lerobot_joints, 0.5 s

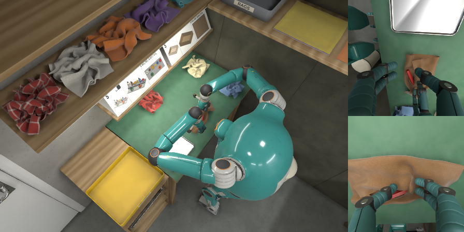R joints 59 53 -57 118 -111 93 -18, 376 -165 36, 0 0 -100, -1 -100 0, 36, tips 0 -27 146, 12 26 147, -12 26 147. L joints 76 36 -65 122 -105 87 98, 317 -12 105, 0 -21 -98, 100 0 0, 36, tips 0 27 145, 12 -26 147, -12 -26 147. Torso joints 477. Base. Camera 11 637 1422, 30 -41 -86, -79 -61 1
{"right_j1.pos": 58.5, "right_j2.pos": 53.2, "right_j3.pos": -57.2, "right_j4.pos": 117.9, "right_j5.pos": -110.9, "right_j6.pos": 92.7, "right_j7.pos": -17.9, "right_grip.pos": 29, "right_thumb_x.pos": 0.0, "right_thumb_y.pos": -27.1, "right_thumb_z.pos": 145.7, "right_index_x.pos": 11.5, "right_index_y.pos": 26.3, "right_index_z.pos": 146.8, "right_middle_x.pos": -11.5, "right_middle_y.pos": 26.3, "right_middle_z.pos": 146.9, "left_j1.pos": 76.1, "left_j2.pos": 36.2, "left_j3.pos": -65.1, "left_j4.pos": 122.3, "left_j5.pos": -105.2, "left_j6.pos": 86.6, "left_j7.pos": 97.7, "left_grip.pos": 29, "left_thumb_x.pos": 0.0, "left_thumb_y.pos": 27.2, "left_thumb_z.pos": 145.4, "left_index_x.pos": 11.5, "left_index_y.pos": -25.7, "left_index_z.pos": 146.8, "left_middle_x.pos": -11.5, "left_middle_y.pos": -26.2, "left_middle_z.pos": 146.8, "t1.pos": 477.5, "forward.pos": 0.0, "left.pos": 0.0, "turn_left.pos": 0.0}

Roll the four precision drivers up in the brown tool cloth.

{"right_j1.pos": 58.2, "right_j2.pos": 53.0, "right_j3.pos": -57.6, "right_j4.pos": 117.4, "right_j5.pos": -111.5, "right_j6.pos": 92.2, "right_j7.pos": -18.2, "right_grip.pos": 29, "right_thumb_x.pos": 0.0, "right_thumb_y.pos": -27.2, "right_thumb_z.pos": 145.7, "right_index_x.pos": 11.5, "right_index_y.pos": 26.5, "right_index_z.pos": 146.8, "right_middle_x.pos": -11.5, "right_middle_y.pos": 26.5, "right_middle_z.pos": 146.9, "left_j1.pos": 76.1, "left_j2.pos": 36.2, "left_j3.pos": -65.1, "left_j4.pos": 122.2, "left_j5.pos": -105.2, "left_j6.pos": 86.6, "left_j7.pos": 97.7, "left_grip.pos": 29, "left_thumb_x.pos": 0.0, "left_thumb_y.pos": 27.5, "left_thumb_z.pos": 145.4, "left_index_x.pos": 11.5, "left_index_y.pos": -26.0, "left_index_z.pos": 146.9, "left_middle_x.pos": -11.5, "left_middle_y.pos": -26.3, "left_middle_z.pos": 146.8, "t1.pos": 477.4, "forward.pos": -0.1, "left.pos": 0.1, "turn_left.pos": 0.0}
